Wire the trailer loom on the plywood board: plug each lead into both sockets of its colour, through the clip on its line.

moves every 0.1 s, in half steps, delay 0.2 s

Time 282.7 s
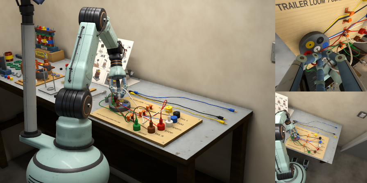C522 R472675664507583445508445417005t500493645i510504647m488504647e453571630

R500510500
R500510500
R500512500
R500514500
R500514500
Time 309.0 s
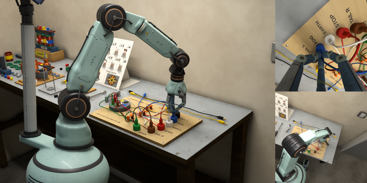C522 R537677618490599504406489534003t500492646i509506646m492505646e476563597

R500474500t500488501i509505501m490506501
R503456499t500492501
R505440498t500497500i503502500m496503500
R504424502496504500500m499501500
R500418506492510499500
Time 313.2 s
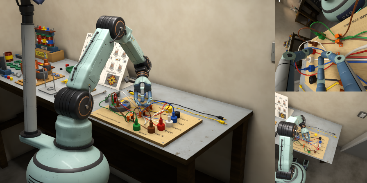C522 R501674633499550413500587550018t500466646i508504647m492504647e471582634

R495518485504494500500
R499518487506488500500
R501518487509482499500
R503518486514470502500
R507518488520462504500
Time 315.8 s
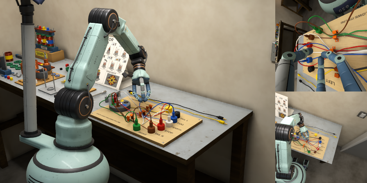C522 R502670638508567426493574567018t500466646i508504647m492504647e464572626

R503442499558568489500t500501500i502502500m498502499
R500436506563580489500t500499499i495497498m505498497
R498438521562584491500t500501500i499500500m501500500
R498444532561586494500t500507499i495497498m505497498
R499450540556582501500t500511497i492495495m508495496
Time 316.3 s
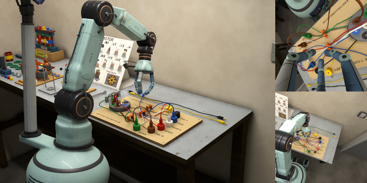C522 R501659639486591461537541583025t500474646i515509646m485509646e460560606

R498456549552580504500t500511496i489494494m511493494
R496470552546576510500t500500501i506503502m494503502
R496482557542576519500t500496503
R497502561537574526500
R498518564532572532500
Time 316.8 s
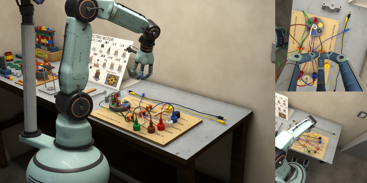C522 R500646653480594526590508543005t500485643i507504642m493504642e448553591

R497528566526570537500
R496532568523568539500
R495534565520564541500
R496538559516562541500
R496544552509560541500
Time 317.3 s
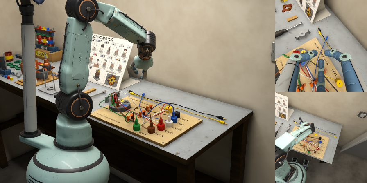C522 R500649672485577563592533481024t500480647i517510646m483510646e449553592

R496548548508556540500
R495552545505556541500
R495552543501554539500
R495552543500552537500
R496552542500552537500
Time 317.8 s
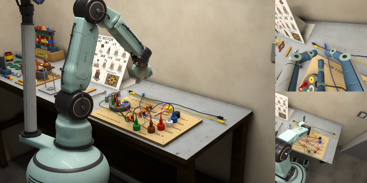C522 R500660686498567574550565443024t500480647i517510646m483510646e456556599

R496550537500546532500
R498546532498538525500
R498540525499528519500
R501536518500516511500
R502534512
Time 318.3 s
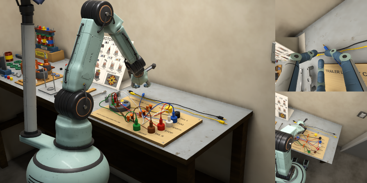C522 R500675697510569572495572431024t500480647i517510646m483510646e462563612

R501532509
R501528509500500500500
R501526507
R500518504
R499510502
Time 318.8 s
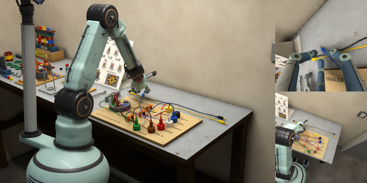C522 R501683700511570571489572431024t500480647i517510646m483510646e465567617

R499506502
hold
hold
hold
R499500502
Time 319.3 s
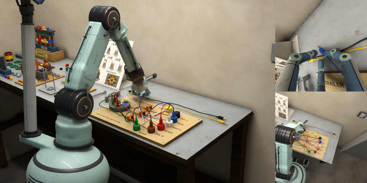C522 R501686701511570571489572431024t500480647i517510646m483510646e466569619

R500504504503502499500
R501506509503504499500
R501506509503504499500
R501504509504504500500
R501506509504504500500
R501506509504504500500
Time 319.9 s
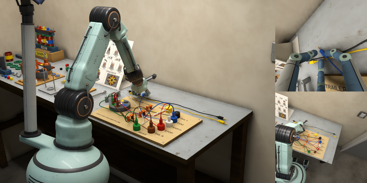C522 R501687703513568572488573433024t500480647i517510646m483510646e467570621

R501504509504504500500
R499504508
R498506510503502499500
R499506508503502499500
R500508504503502499500
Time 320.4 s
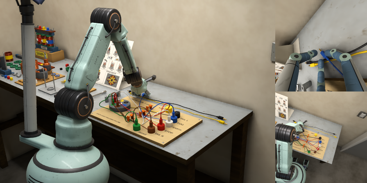C522 R501688705516565574486576436024t500480647i517510646m483510646e467571623

R502508501
R500508500
R500508500
R500500500m500502501
hold
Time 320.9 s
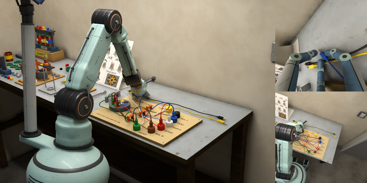C522 R501690706517564575486577437023t500480647i517510646m483508646e468573625

Rm499504501
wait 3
R500502500t500504500i497499500m502501501
R500504500t500505500i496498500m504499501
R500506500t500505500i496498500
R502508501t500505500i496498500m505499500
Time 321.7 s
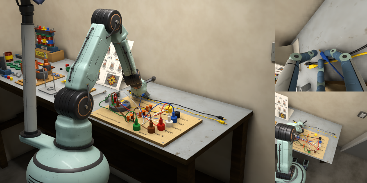C522 R501690706517564575486577437023t500481647i517509646m483509646e468573625

R504508502t500505500i496498500m506499500
R504508502t500505500i496498500m506500500
Rt500505500i500501500m502503500
R501506503t500505500i500501500
Rt500501499i497500499m504502499
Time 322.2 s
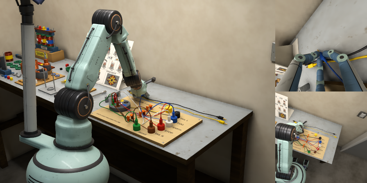C522 R501691706517564575486577437010t500489647i512506647m487503647e468574626

Rt500504497i492497497m510499497
Rt500508495i487494494m515496494
Rt500511494i485492492m517495492
Ri485493492
hold
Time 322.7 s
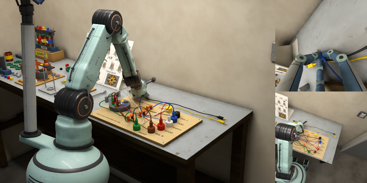C522 R501691706517564575486577437007t500491646i511505646m488502646e468574626

hold
R499490497
R496474494497502501500
R485460483495502502500
R473452472490504503500
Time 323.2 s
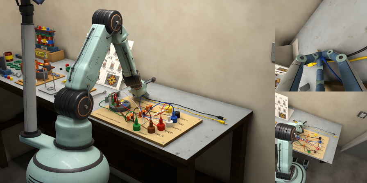C522 R501691706517564575486577437005t500493645i511505646m488502646e468573625

R461446458488506504500
R451444450485508505500
R451448446487510506500
R453452446488510508500
R466466452494510510500
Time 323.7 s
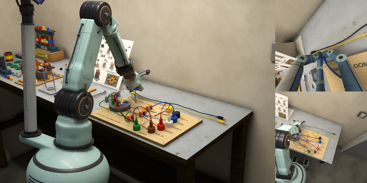C522 R493678697519571568481570432005t500493645i511505646m488503646e457561611

R477476456497510512500
R487486462502510516500
R493492465502510520500
R495496464502510522500
R497494464500512522500
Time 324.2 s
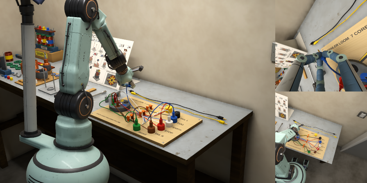C522 R484669683517576563467565431005t500494645i511505646m488503646e447554595

R496494466497512523500
R496494466494512521500
R496496466492512520500
R496496468488510519500
R496494468484512517500
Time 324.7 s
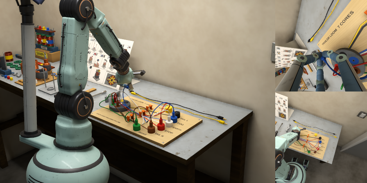C522 R483667673508579561448555435005t500494645i511505646m488503646e444552589

R496494468483512515500
R495494470478508511500
R496494472475502509500
R495496481467484508500
R496500490456464508500
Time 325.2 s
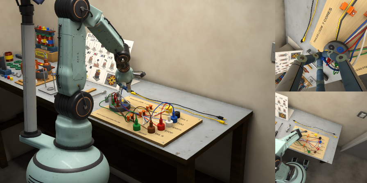C522 R481665664501588548435537434005t500494645i511505646m488503646e441551585

R495502496439442506500
R493506501429428504500
R491510505424426501500
R489514506424430497500
R490520504438448492500
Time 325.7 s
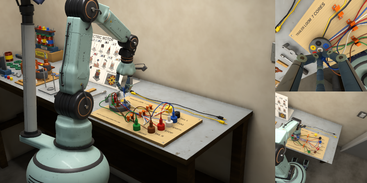C522 R479666660487599499467495406005t500494645i511505646m488503646e450555599

R490526503455464493500
R494530500478482495500
R496530498
R499522497
R501514498
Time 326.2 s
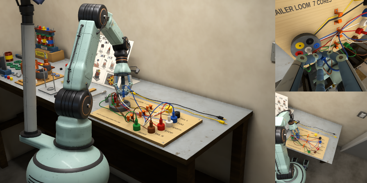C522 R478671659503586449505449414005t500494645i511505646m488503646e454567623

R500508500
R500502500500500500500
hold
hold
R500502500
R501506498
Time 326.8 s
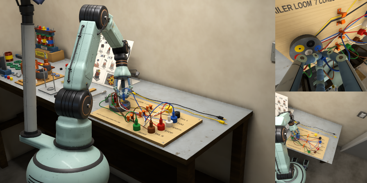C522 R477674659503586449506449414004t500494645i511505646m488503646e455568625

R502508496
R502510496
R501512498
R500512500
R500512500501500498500
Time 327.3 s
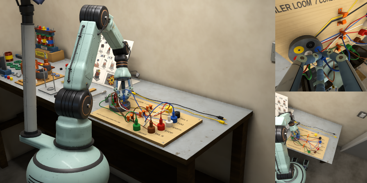C522 R478676658503586449505449414004t500494645i511505646m488503646e455568625

R500512500
R500512500
R500512500
R500514500
R500514500
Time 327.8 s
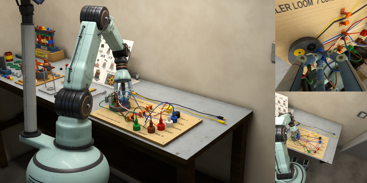C522 R478679658504586449505449414004t500494645i511505647m489503646e455569626

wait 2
R500506500
R500502500t500504498i488494493m513495493
R500496500504500500500t500496500i495498497m505499497
R501490498511500500500t500489502i503503500m497504500
R500484496517500500500t500487502i505504500m495506500
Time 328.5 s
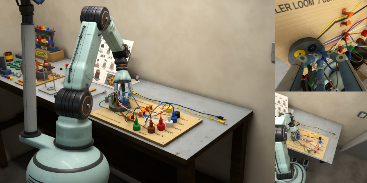C522 R478679658504586449505449414004t500495645i511506647m489504646e456570627

R499480493525500502500t500489502i505505500m495506500
R499480491532500502500t500495501i504504500m495506500
R500482489533498503500i502501500m496505501
R500484489533498503500m496505501
R500490489529500503500i499499500
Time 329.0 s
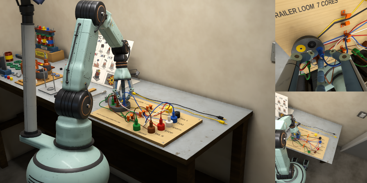C522 R478676658502595470506470405022t500481647i517510647m484508646e453562615

R501494492523500503500
R502498496513500501500m499502501
hold
Rm500501501
R500500500m500500501
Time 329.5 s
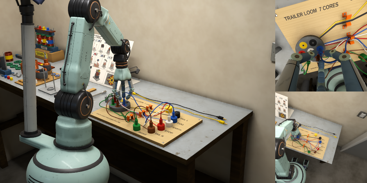C522 R478674656501599489507489401024t500481647i516509647m482512647e449556602

Rt500506500i496498500m504497500
Rm505496500
R498502499t500506500i496498500m505496499
Rt500506500i495497500m505496500
R500502500t500506500m505497500
R500502500502500501500t500506500i495497500m505497500
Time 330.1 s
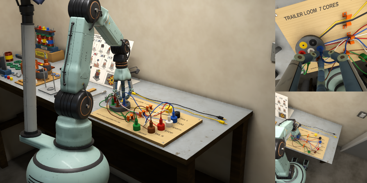C522 R477674656501599489507489401013t500487647i513507647m486508647e449556602

R500504500t500502500i495497500m506497500
R500506500t500500499i499499499m506497499
R501510498i500500499m506497499
R501512498t500506497i494496496m506497496
R500514500t500511496i488493494m510494494
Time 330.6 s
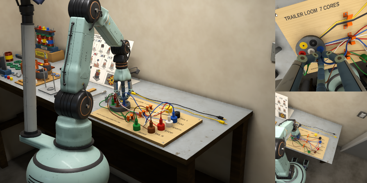C522 R478675656500600490507490401004t500491647i510505647m493505647e450556602

R500518500t500514494i483491491m513492491
R500518500m514491491
hold
hold
R500504500t500510495i486491492m512492492
R498494499t500501498i495496496m503497496
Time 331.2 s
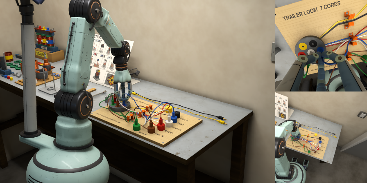C522 R477676656501600490507490401002t500493647i509506647m493505647e450556603

R498484499t500491500i505502499m493503499
R500474500t500488500i508505499m490505500
R500460500t500488500i509506500m489507501
R502450501t500493500m493504501
R506436502t500498500i503501501
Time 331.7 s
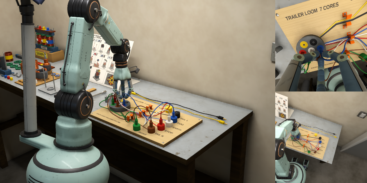C522 R477672656500600490507490401015t500484647i513508646m487507646e449556601

R512428503498496499500
R523430501499482497500
R540436497498466495500i499500500
R560450490497446492500
R576464483493428491500
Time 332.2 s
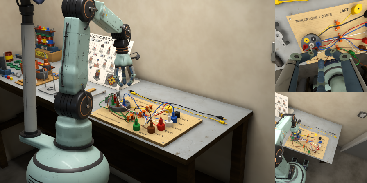C522 R481654657503599490516490402025t500480647i518510647m482510647e445553593

R586472479487416488500
R591480479483410489500m501500500
R593488477477408493500
R594496476470410494500
R596506476465410496500
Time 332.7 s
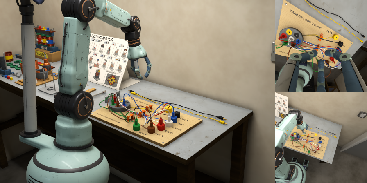C522 R504645652518598488576478439025t500480647i517510647m482510647e446553592

R596516476461410501500
R596522476457410504500
R595522478456412508500
R598524477452412511500
R597524479454414514500
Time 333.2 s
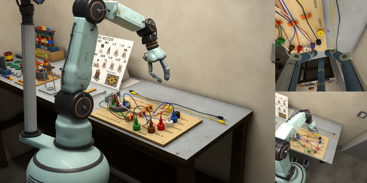C522 R533649644532591475591477534024t500480647i517510647m483510646e457558602

R597530479449412518500
R593536479447414519500
R591546483445412525500
R588552486444414527500
R588558486440414530500
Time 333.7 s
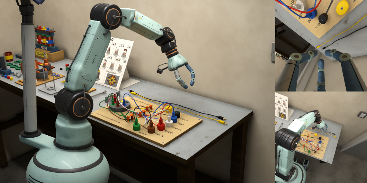C522 R557656639540585465544516588024t500480647i517510647m483510646e469565609

R583558486442418531500
R579560487447424530500
R572560488450432527500
R556560490461448521500
R537556494475466514500
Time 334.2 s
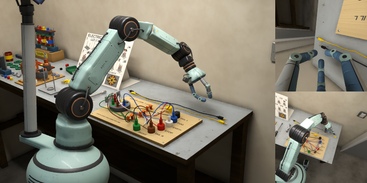C522 R580671634547576455465562570024t500480647i517510647m483510646e486580618

R525552493486482507500
R514544493
R506532496
R502520496
R501508498
